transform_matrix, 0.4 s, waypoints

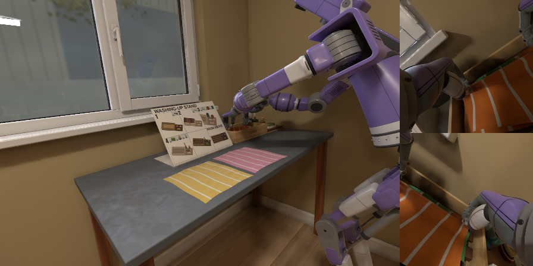R 709 -125 76, 23 0 -97, 97 -1 23, 0, tips 17 47 121, 21 58 125, 4 53 124, -12 50 122. L 710 66 77, 23 0 -97, -97 1 -23, 0, tips 19 -39 123, 18 -53 125, 7 -49 126, -12 -47 122. Base. Camera -180 970 329, 78 -59 -21, -61 -79 -8
right matrix: 0.008 0.973 0.229 0.709 1.000 -0.008 -0.004 -0.125 -0.003 0.229 -0.974 0.076; gripper: 0.000; thumb: 0.017 0.047 0.121; index: 0.021 0.058 0.125; middle: 0.004 0.053 0.124; ring: -0.012 0.050 0.122
left matrix: -0.013 -0.974 0.226 0.710 -1.000 0.014 0.002 0.066 -0.006 -0.226 -0.974 0.077; gripper: 0.000; thumb: 0.019 -0.039 0.123; index: 0.018 -0.053 0.125; middle: 0.007 -0.049 0.126; ring: -0.012 -0.047 0.122
base: 0.000 0.000 0.000

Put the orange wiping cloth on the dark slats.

right matrix: 0.009 0.966 0.259 0.729 1.000 -0.008 -0.005 -0.126 -0.003 0.259 -0.966 0.064; thumb: 0.018 0.064 0.113; index: 0.020 0.041 0.118; middle: 0.004 0.048 0.121
left matrix: -0.013 -0.967 0.255 0.731 -1.000 0.014 0.002 0.066 -0.006 -0.255 -0.967 0.064; thumb: 0.018 -0.063 0.112; index: 0.019 -0.039 0.119; middle: 0.005 -0.039 0.120
